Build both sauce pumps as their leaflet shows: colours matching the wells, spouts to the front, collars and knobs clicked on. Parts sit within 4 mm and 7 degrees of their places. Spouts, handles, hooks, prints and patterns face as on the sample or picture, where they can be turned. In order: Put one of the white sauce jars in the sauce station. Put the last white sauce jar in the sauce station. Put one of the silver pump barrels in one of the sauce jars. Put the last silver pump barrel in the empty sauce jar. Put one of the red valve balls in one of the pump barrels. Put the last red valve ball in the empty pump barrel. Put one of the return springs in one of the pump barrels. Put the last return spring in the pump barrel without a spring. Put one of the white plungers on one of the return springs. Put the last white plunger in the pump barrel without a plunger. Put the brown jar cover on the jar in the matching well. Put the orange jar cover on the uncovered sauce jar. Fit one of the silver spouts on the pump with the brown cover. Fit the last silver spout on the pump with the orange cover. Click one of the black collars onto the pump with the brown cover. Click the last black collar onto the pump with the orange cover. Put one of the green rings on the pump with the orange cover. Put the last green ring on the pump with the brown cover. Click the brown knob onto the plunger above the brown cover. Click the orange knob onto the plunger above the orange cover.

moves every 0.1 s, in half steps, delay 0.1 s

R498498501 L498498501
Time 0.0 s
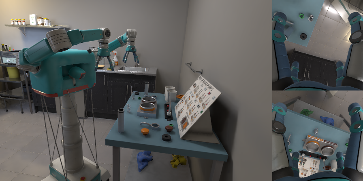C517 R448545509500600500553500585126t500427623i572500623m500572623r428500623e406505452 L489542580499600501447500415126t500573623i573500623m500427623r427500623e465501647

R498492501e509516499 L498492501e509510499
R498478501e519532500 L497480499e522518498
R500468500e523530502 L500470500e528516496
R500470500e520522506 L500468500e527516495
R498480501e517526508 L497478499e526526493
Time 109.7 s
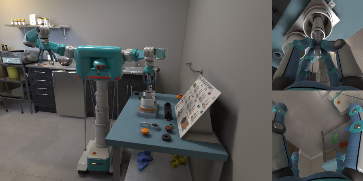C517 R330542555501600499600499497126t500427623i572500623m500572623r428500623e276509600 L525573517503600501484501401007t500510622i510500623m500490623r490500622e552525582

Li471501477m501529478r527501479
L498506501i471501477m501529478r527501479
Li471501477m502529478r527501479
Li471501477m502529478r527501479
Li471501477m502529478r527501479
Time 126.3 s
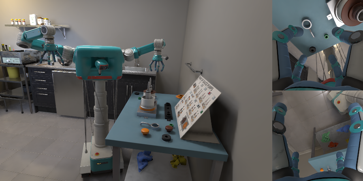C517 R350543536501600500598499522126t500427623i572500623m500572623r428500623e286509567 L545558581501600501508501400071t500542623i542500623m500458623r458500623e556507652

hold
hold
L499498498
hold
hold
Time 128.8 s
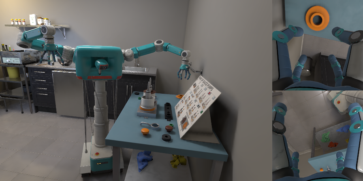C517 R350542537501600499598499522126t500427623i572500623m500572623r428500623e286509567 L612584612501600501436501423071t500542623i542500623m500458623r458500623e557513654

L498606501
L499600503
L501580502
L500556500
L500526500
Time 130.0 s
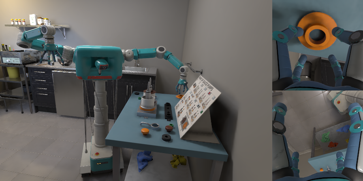C517 R350542537501600499598499522126t500427623i572500623m500572623r428500623e286509567 L612613612501600501436501423071t500542623i542500623m500458623r458500623e561525649

L501516497e502510489
L501534494501500502500e504522476
L501538494e503528482
L502528499
L499516503
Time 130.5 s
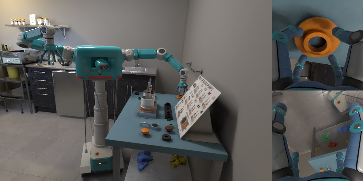C517 R350542537501600499598499522126t500427623i572500623m500572623r428500623e286508567 L613620611500600502436501423071t500542623i542500623m500458623r458500623e561530645

hold
hold
hold
Lt500495500i495500500m500505500r505500500
hold
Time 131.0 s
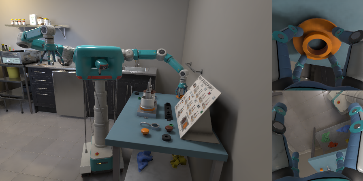C517 R350542537501600499598499522126t500427623i572500623m500572623r428500623e286508567 L613621611500600501436501423070t500542623i541500623m500458623r458500623e561530645

Lt500495500i495500500m500505500r505500500
Lt500495500i495500500m500505500r505500500
Lt500495500i495500500m500505500r505500500
Lt500495500i495500500m500505500r505500500
Lt500495500i495500500m500505500r505500500
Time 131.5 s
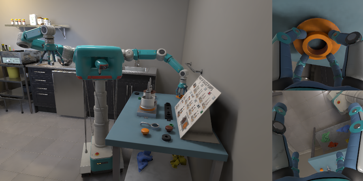C517 R350542537501600499598499522126t500427623i572500623m500572623r428500623e286508567 L613621611500600501436501423055t500534623i534500623m500466623r466500623e561530645

Lt500497500i495500500m500502500r505500500
Lt500496498i494500498m500507498r507500498
Lt500489496i485500495m500517494r516500494
Lt500483494i476500491m500526490r525500490
Lt500482494i475500490m500526490r525500490
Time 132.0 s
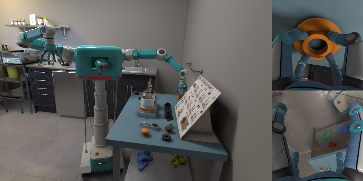C517 R350542537501600499598499522126t500427623i572500623m500572623r428500623e286508567 L613621611500600501436501423050t500531623i532500623m500468623r468500623e561530645

L497486499t500483494
L492466495
L481446481
L463434464
L448430448
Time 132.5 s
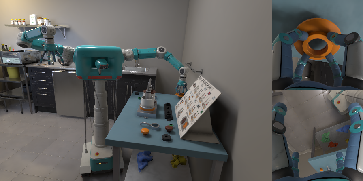C517 R350542537501600499598499522126t500427623i572500623m500572623r428500623e286508567 L608611607500600501436501423050t500531623i532500623m500468623r469500623e560523648

L443434439
L439438437
L438442435
L438444435
L435446435
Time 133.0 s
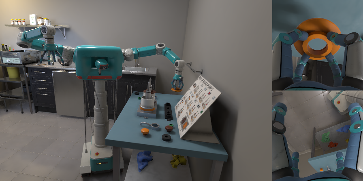C517 R350542537501600499598499522126t500427623i572500623m500572623r428500623e286508567 L592595589501600502436502423050t500531623i532500623m500468623r469500623e559517648

L434446433
L437446434
L436448432
L434450433
L434452433
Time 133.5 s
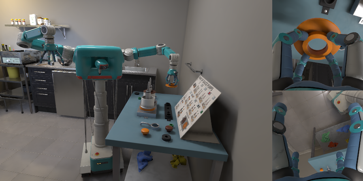C517 R350542537501600499598499522126t500427623i572500623m500572623r428500623e286508567 L573580568501600501436501423050t500531623i531500623m500468623r469500623e560518639

L434452433500502500500
L434452433
L433452431e490502433
L433454431
L433454431
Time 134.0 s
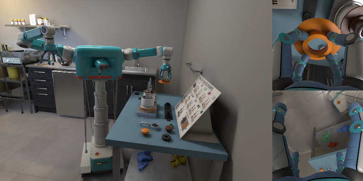C517 R350542537501600499598499522126t500427623i572500623m500572623r428500623e286509567 L556570551501600501435501424050t500531623i531500623m500468623r469500623e558520622

L433454431
L433456431
L430458431
L430460431
L430464431
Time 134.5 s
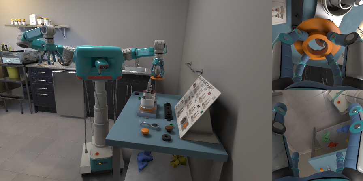C517 R350542537501600499598499522126t500427623i572500623m500572623r428500623e286509567 L538559531500600501436501423050t500531623i531500623m500468623r469500623e549519600

L433468431
L442478442
L458492460
L477500479
L491500494
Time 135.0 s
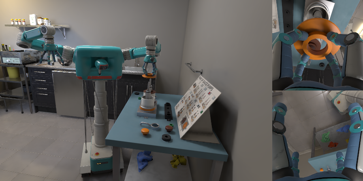C517 R350542537501600499598499522126t500427623i572500623m500572623r428500623e286509567 L524556517500600502436501423050t500531623i531500623m500468623r469500623e537518585

L498498501
hold
hold
hold
hold
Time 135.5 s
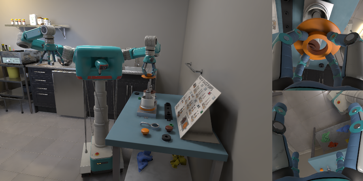C517 R350542537501600499598499522126t500427623i572500623m500572623r428500623e286509567 L524556517500600501436501423050t500531623i531500623m500468623r469500623e537518585

hold
L500496504
hold
hold
hold
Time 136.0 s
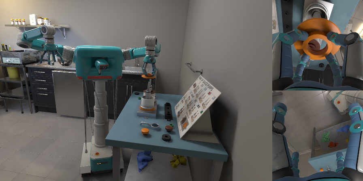C517 R350542537501600499598499522126t500427623i572500623m500572623r428500623e286509567 L524556518500600501436501424050t500531623i531500623m500468623r469500623e538518586

L503522498
L507548496
L505566497
L502572499
L499568503
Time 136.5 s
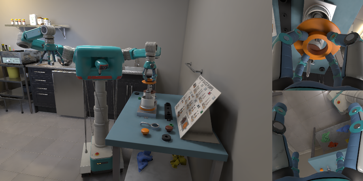C517 R350542537501600499598499522126t500427623i572500623m500572623r428500623e286509567 L526571517500600501436501424050t500531623i531500623m500468623r469500623e539524586

L499558503
L499542503
L498528501
L498528501
L499534503
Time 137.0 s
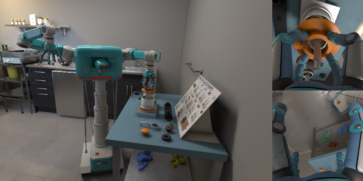C517 R350542537501600499598499522126t500427623i572500623m500572623r428500623e286509567 L525582517500600501436501424050t500531623i531500623m500468623r469500623e540530586

L501534502
L501526502
L501512502
hold
L498496501
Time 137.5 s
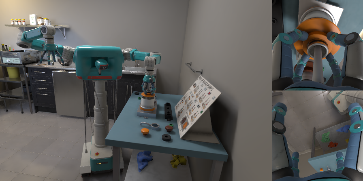C517 R350542537501600499598499522126t500427623i572500623m500572623r428500623e286509567 L526588517500600501436501424050t500531623i531500623m500468623r469500623e540533587

hold
hold
hold
Lt500491497i487500496m500513496r513500496
L501496502t500499500i499500500m500501500r501500500
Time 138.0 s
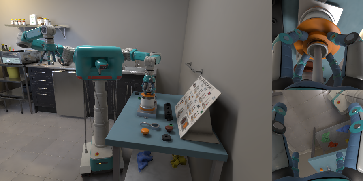C517 R350542537501600499598499522126t500427623i572500623m500572623r428500623e286509567 L525588517500600501436501424050t500531623i532500623m500468623r468500623e540533586

Lt500502500i501500500m500499500r499500500
Lt500503500i502500500m500498500r498500500
L499496503t500503500i503500500m500497500r497500500
Lt500507500i508500500m500492500r492500500
Lt500508500i508500500r492500500
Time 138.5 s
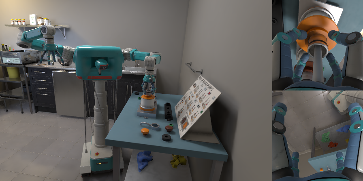C517 R350542537501600499598499522126t500427623i572500623m500572623r428500623e286509567 L526588517500600501436501424059t500536623i536500623m500464623r464500623e540533587

hold
hold
hold
L499472503500496500500
L499442503500492500500
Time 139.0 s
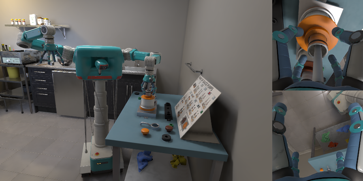C517 R350542537501600499598499522126t500427623i572500623m500572623r428500623e286509567 L526586517500600501437501423071t500542623i542500623m500458623r458500623e540532587

L501416509500486500500
L504400517500478500500
L507396529500474500500
L511402543500472500500
L515418564500470500500
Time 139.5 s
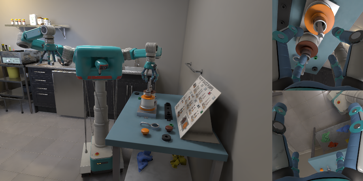C517 R350542537501600499598499522126t500427623i572500623m500572623r428500623e286509567 L527561523500600501453501411071t500542623i542500623m500458623r458500623e543520591

L519438583500470500500
L525464595500470500500
L527490602501470502500
L528514603501468502500
L525528600501468502500
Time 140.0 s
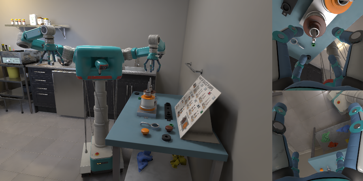C517 R350542537501600499598499522126t500427623i572500623m500572623r428500623e286509567 L533554548500600500481500402071t500542623i542500623m500458623r458500623e555516614

L524542598503468501500
L523550592500468500500
L522556588500468500500
L522562583501468502500
L522568579501468502500
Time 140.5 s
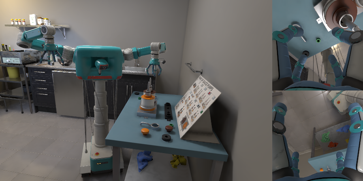C517 R350542537501600499598499522126t500427623i572500623m500572623r428500623e286509567 L540570575500600501515501401071t500542623i542500623m500458623r458500623e559512641

L519574575500468500500
L518578569500468500500
L517580565500470500500
L516586559500472500500
L514590552500472500500
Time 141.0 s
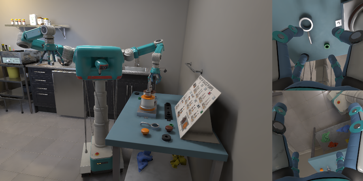C517 R350542537501600499598499522126t500427623i572500623m500572623r428500623e286509567 L545593593500600501542501409071t500542623i542500623m500458623r458500623e555507656

L511592543500472500500
L507592533500474500500
L506578520500480500500
L504554510500488500500
L500526504500494500500
